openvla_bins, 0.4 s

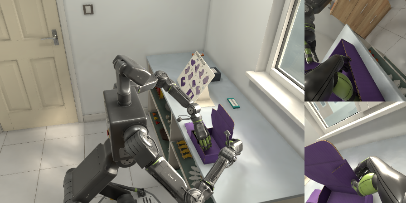R 425 221 1481, -17 -7 98, 98 -8 16, 2, tips 14 42 121, 21 59 124, 4 60 123, -12 60 122, -28 62 109. L 298 261 1621, 23 78 58, -20 -55 81, 73, tips 14 -2 124, 18 -91 125, 4 -90 125, -13 -92 122, -28 -94 107. Base. Camera 1905, 1 -83 -56

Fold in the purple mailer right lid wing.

129 128 128 128 128 128 0 128 131 127 128 125 127 128 125 127 128 127 129 128 126 128 128 128 128 128 128 128 157 128 132 127 129 126 128 128 127 128 128 128 128 128 128 128 128 128 128
